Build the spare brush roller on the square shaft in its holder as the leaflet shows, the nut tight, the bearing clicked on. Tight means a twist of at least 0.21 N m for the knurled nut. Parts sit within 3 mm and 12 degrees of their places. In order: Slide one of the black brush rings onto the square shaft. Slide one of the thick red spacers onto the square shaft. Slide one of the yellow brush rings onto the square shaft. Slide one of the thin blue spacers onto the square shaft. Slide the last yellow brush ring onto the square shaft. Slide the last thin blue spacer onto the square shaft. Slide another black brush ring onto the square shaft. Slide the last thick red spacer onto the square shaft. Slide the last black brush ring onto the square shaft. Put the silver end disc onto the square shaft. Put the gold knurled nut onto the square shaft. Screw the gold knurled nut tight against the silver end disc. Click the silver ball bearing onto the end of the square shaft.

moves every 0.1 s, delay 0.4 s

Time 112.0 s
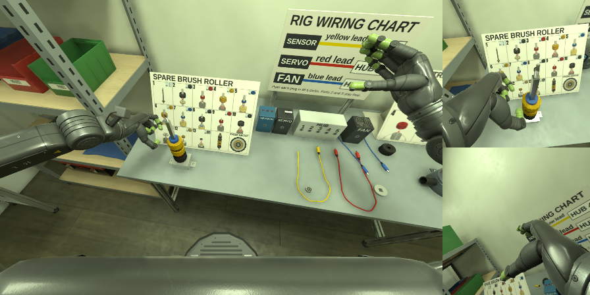C554 R573543337411500545542460582096t515488623i521606624m504606625r487607622l472604602e592485274 L445605340553585504506500400029t516484607i516423608m506457569r490458560l478460554e365556259 E500554

L518451512498491508500
L525455508498491509500r500500502l501500501
L532458504498490509500r500501501
L540464500498490509500
L548469497498490509500l500501501
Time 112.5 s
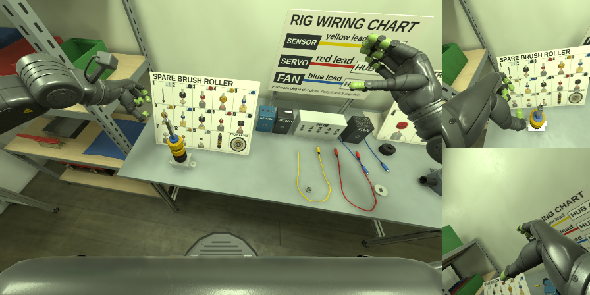C554 R573543336411500545542461582096t515488623i521606624m504606625r487607622l472604602e592485274 L448576347541591507519499402029t516484607i516422607m506457574r490459565l478460558e369549270 E500554

L552476494497492508500
L552482492497493506500
L545488491498495505500
L535493492499496503500e536479519
L519497494e520484508
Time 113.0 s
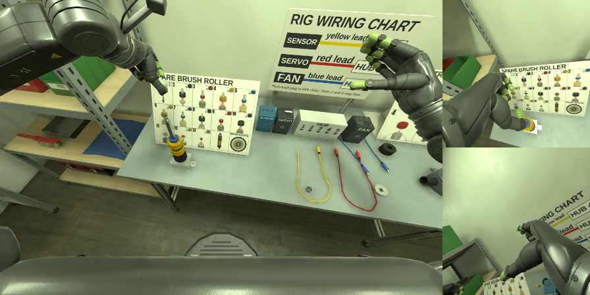C554 R573543336411500545542461582096t515488623i521606624m504606625r487607622l472604602e592485273 L467562347527596509534499406029t516484607i516422607m506457574r490460566l479461559e389537296 E500554

L505498497e507493502
L498499499500500500500
hold
L499499499
Lt501501504i499497506
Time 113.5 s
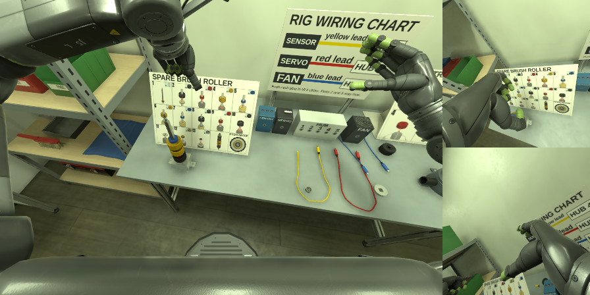C554 R573543336411500545542461582096t515488623i521606624m504606625r487607622l472604602e591485274 L481559344522597508540499408029t516484607i516422607m506457574r490460566l479461560e404529305 E500554

Lt502508512i498489514
Lt501518516i499479516
Lt498525512i500477510
Lt498520505
Lt499510500i501494499
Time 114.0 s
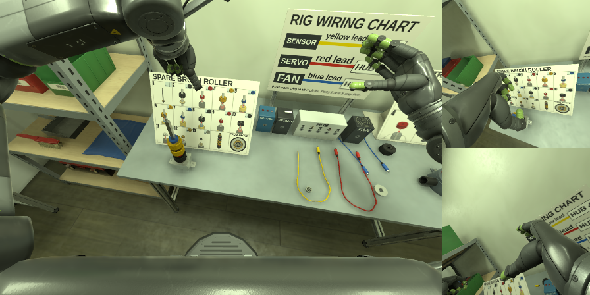C554 R573543336411500545542461582096t515488623i521606624m504606625r487607622l472604602e591485274 L481559344522597508539499408034t517486612i515418614m506457574r490460566l479461560e404529305 E500554

Lt499504499
Li500499500
hold
hold
Le498489496
Le496475490
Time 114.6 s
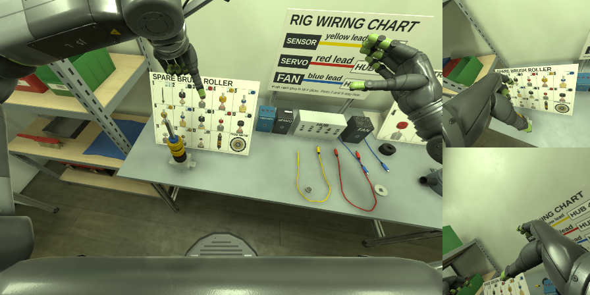C554 R573543336411500545542461582096t515488623i521606624m504606625r487607622l472604602e592485274 L481559344522597508539499408071t516511623i515395623m506457574r490460566l479461560e404529305 E500554

Le496467486
Le498466485
Le500466484
Le503466483
Le505467482
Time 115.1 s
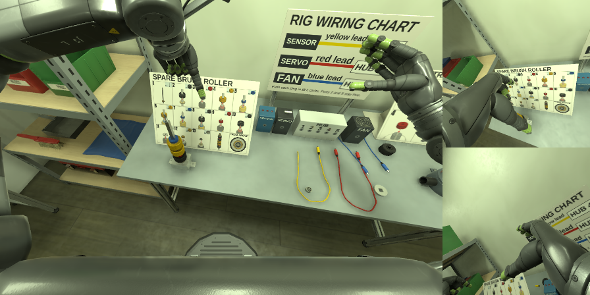C554 R573543336411500545542461582096t515488623i521606624m504606625r487607622l472604602e592485274 L481559344522597508539499408072t515512623i515394624m506457574r490460566l479461560e403521302 E500554

Le507467482
Le507472484
hold
hold
hold
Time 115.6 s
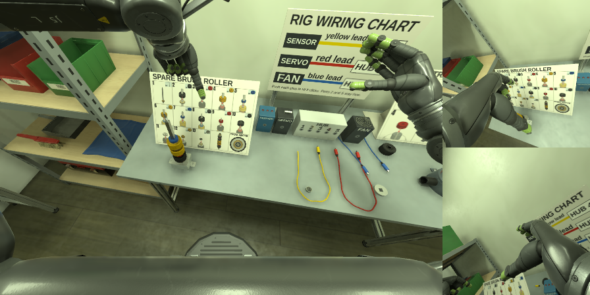C554 R573543336411500545542461582096t515488623i521606624m504606625r487607622l472604602e591485274 L481559344522597508539499408072t515512623i515394624m506457574r490460566l479461560e405504294 E500554

hold
B501501498
B504503490
B508506479
B513510467
B517513457
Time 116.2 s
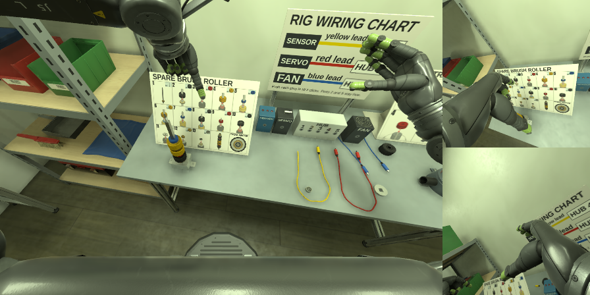C554 R573543336411500545542461582096t515488623i521606624m504606625r487607622l472604602e591485274 L481559344522597508539499408072t515512623i515394624m506457574r490460566l479461560e406500292 E500554

B522516446
B525518438
B528520430
B531522424
B533523420
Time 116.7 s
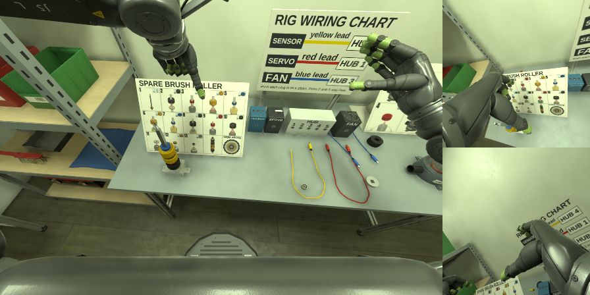C554 R572543337411500545542460582096t515488623i521606624m504606625r487607622l472604602e591485274 L481559344522597508539499408072t515512623i515394624m506457574r490460566l479461560e406501292 E500554

B534523417
B534523416
B533523418
B533523419
B531522423
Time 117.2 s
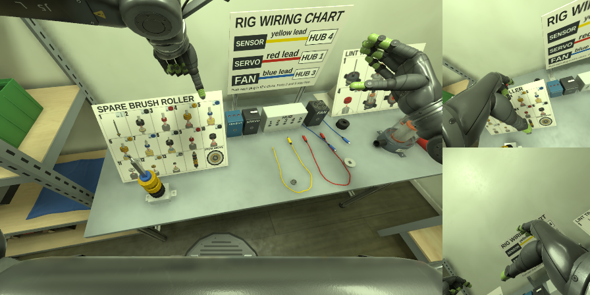C554 R573543336411500545542460582096t515488623i521606624m504606625r487607622l472604602e592485274 L481559344522597508539499408072t515512623i515394624m506457574r490460566l479461560e406500292 E500554

B529520428
B526518436
B523516444
B519514453
B514511464
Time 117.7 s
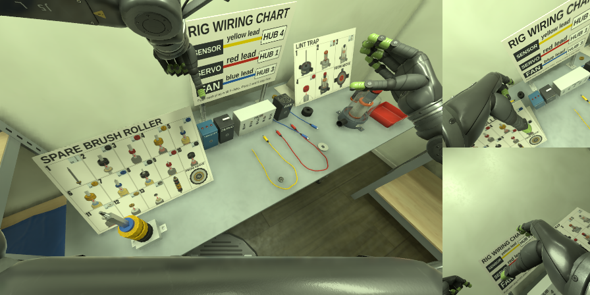C554 R573543336411500545542461582096t515488623i521606624m504606625r487607622l472604602e592485273 L481559344522597508539499408072t515512623i515394624m506457574r490460566l479461560e407500291 E500554

B509508475
B505504487
hold
hold
hold
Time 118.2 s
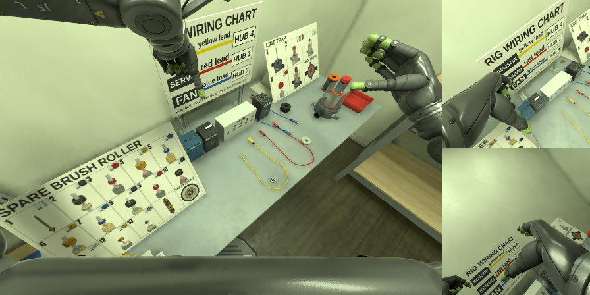C554 R573543336411500545542461582096t515488623i521606624m504606625r487607622l472604602e592485273 L481559344522597508539499408072t515512623i515394624m506457574r490460566l479461560e406500291 E500554

hold
hold
hold
hold
hold
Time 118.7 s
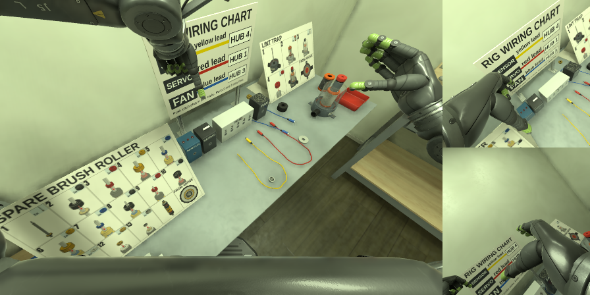C554 R573543337411500545542461582096t515488623i521606624m504606625r487607622l472604602e591485274 L481559344522597508539499408072t515512623i515394624m506457574r490460566l479461560e406500292 E500554

L497500498t500499500
L487504495498503500500t500494502i500506502
L475509491495506499500t500491502i500511502
L466513490495509498500t500492501i500512501
L462514491497510498500i500504500
L461516494499510498500t500497499i500503499
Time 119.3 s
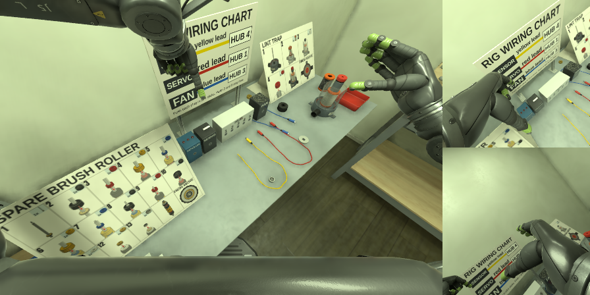C554 R573543336411500545542461582096t515488623i521606624m504606625r487607622l472604602e591485274 L481559344522597508539499408071t515512623i515394624m506457574r490460566l479461560e404501291 E500554

L462516497499509498500t500496500i500501500
L463517501498507498500i500505501e469525478
L465518504497505498500t500486501i500514501m500500498r500499498l500499498e475522480
L467521507497504498500t500499500i500500499m500500501r500499500l500499500e479522483
L469523510498504498500i500496499m500500501r500500501e482524486
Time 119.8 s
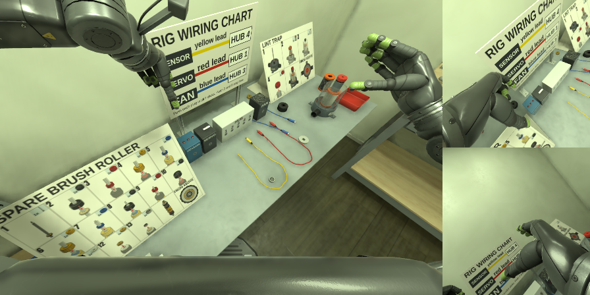C554 R573543336411500545542460582096t515488623i521606624m504606625r487607622l472604602e592485274 L464567340525597499524492403055t515502624i515407625m506457574r490460566l479461560e384514281 E500554

L472526512499505497500e485523488
L475528513501505497500e488521490
L479531513502505497500l501501500e491519493
L482533514504505498500e493518495
L486534514504506498500e496516499
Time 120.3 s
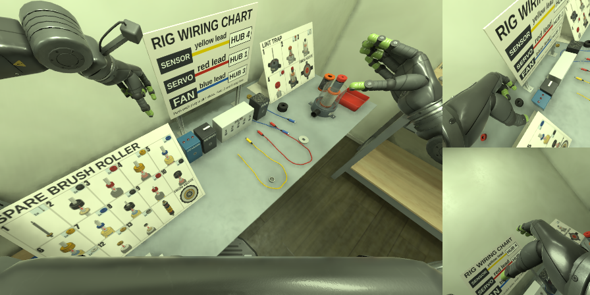C554 R573543336411500545542460582096t515488623i521606624m504606625r487607622l472604602e592485274 L447577343528596492514487402049t515497625i515409625m506457574r490460566l478460559e373526273 E500554

L489535513504505498500e497517501
L491537511504505498500e499515503
L492537510504504498500e500513504
L494538509504504498500e502513507
L495538507504503498500
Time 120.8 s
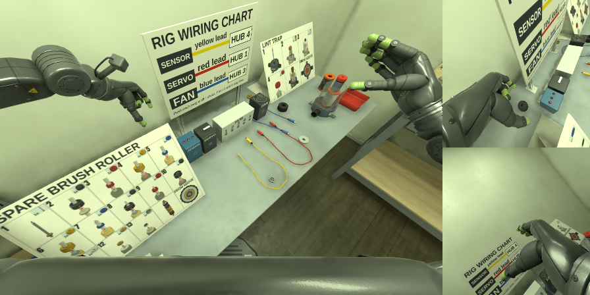C554 R573543336411500545542461582096t515488623i521606624m504606625r487607622l472604602e592485274 L437594351532594493504491400052t515499624i515408625m506457574r490460566l479461560e371535271 E500554

L496539505503502499500
L497539505502502499500
L498538504502501499500
L499538503502501499500
L499536502
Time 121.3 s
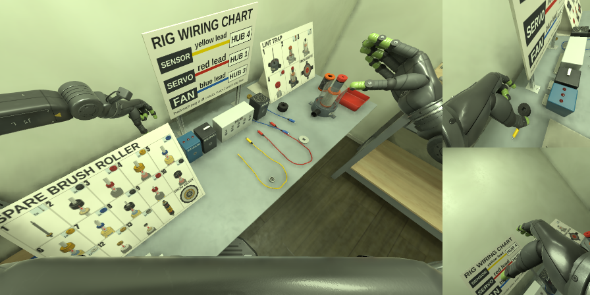C554 R573543336411500545542460582096t515488623i521606624m504606625r487607622l472604602e592485274 L434614356535594496497497400052t515499624i515408625m506457574r490460566l479461560e371542275 E500554

L499533501
L499524500501500500500
L500516499
L500507500
hold
